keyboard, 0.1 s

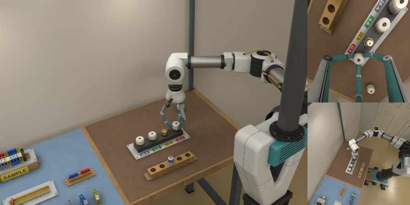R 52 1027 1231, 0 100 0, -53 0 85, 30, tips 0 -21 199, 19 10 199, -19 11 199. Base. Camera 1090, -3 59 81, 100 5 0

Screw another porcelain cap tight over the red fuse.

> s1 e12 x15
